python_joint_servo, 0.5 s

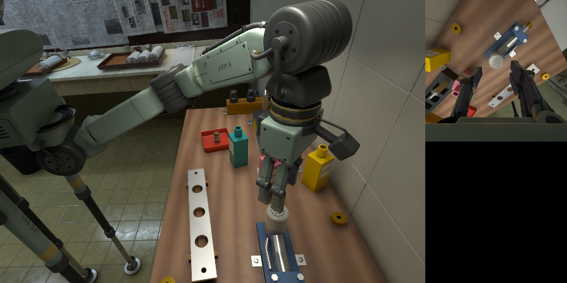R joints -1 112 74 61 -103 -114 167, 715 -316 171, 0 0 -100, -81 -59 0, 56. Torso joints 577. Camera 570 -562 482, 10 79 -60, 98 -18 -8
arm.servo_j([-0.010, 1.960, 1.286, 1.070, -1.802, -1.995, 2.920])
arm.gripper.move(0.056)
torso.move(0.577)

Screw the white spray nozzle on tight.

arm.servo_j([0.013, 2.001, 1.300, 1.012, -1.820, -2.014, 2.947])
